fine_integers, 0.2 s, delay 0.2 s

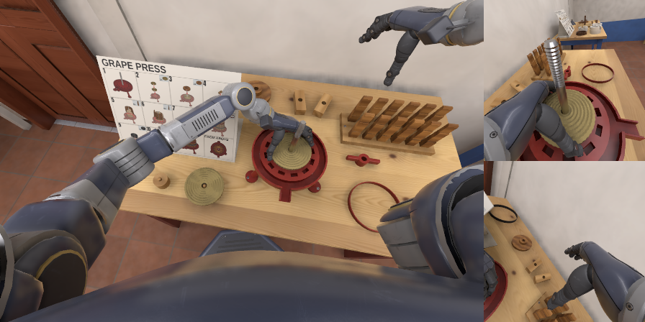R 471 -343 352, 17 4 -98, 96 21 18, 96, tips 15 -12 123, 21 106 124, 4 106 125, -13 107 122, -28 104 102. L 377 -181 114, -46 -19 -87, -27 96 -6, 96, tips 16 22 118, 21 -114 120, 4 -114 121, -13 -109 120, -28 -104 102. Base. Head -5 65. Camera 94 -8 682, 42 -4 -91, -9 -100 0
47093,-34334,35223,19005,23507,2087,9600,1495,-1204,12306,2111,10565,12424,396,10633,12532,-1253,10669,12162,-2813,10437,10222,37735,-18106,11380,3352,-26084,1757,9600,1596,2175,11765,2090,-11389,12001,386,-11375,12114,-1258,-10944,12007,-2821,-10402,10243,0,0,0,-887,11350

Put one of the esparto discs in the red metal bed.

47089,-34330,35236,19001,23503,2081,9600,1492,-1200,12307,2113,10562,12425,393,10631,12533,-1256,10666,12164,-2815,10434,10224,37656,-18075,10970,3369,-26108,1756,9600,1429,1558,11964,1952,-10384,12368,479,-11065,12195,-1234,-10625,12102,-2845,-10523,10210,-11,5,1,-886,11347
